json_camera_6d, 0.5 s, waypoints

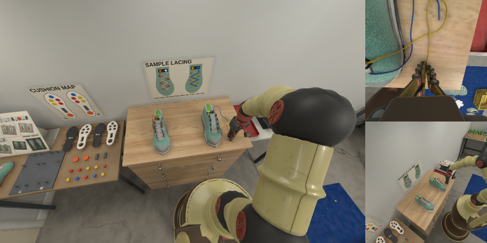R 312 99 869, 0 58 82, 97 -19 14, 2. Camera 1732, 0 -58 -82
{"arm": {"position": [0.312, 0.099, 0.869], "rotation": [-0.240, -0.793, 0.560, 0.971, -0.194, 0.142], "gripper": 0.002}}

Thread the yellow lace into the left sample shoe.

{"arm": {"position": [0.301, 0.067, 0.834], "rotation": [0.140, -0.845, 0.516, 0.989, 0.096, -0.111], "gripper": 0.000}}
